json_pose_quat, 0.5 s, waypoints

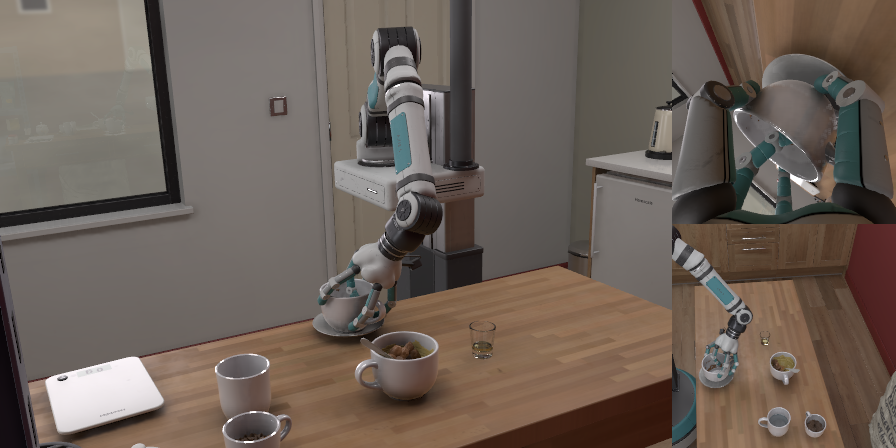R 368 418 967, 37 -51 -78, 74 67 -9, 113, tips 0 -57 149, 62 -18 149, 38 56 148, -40 56 148, 10 3 128. Camera 911 1623 1489, -38 -89 -26, -91 41 -5
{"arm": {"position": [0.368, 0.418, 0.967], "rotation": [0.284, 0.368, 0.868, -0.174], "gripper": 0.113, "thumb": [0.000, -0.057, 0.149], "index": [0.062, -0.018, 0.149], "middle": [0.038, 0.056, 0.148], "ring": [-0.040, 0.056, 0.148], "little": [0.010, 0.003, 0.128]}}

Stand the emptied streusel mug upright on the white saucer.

{"arm": {"position": [0.368, 0.417, 0.965], "rotation": [0.284, 0.368, 0.868, -0.173], "gripper": 0.144, "thumb": [0.000, -0.085, 0.146], "index": [0.079, -0.024, 0.146], "middle": [0.042, 0.061, 0.147], "ring": [-0.046, 0.065, 0.147]}}
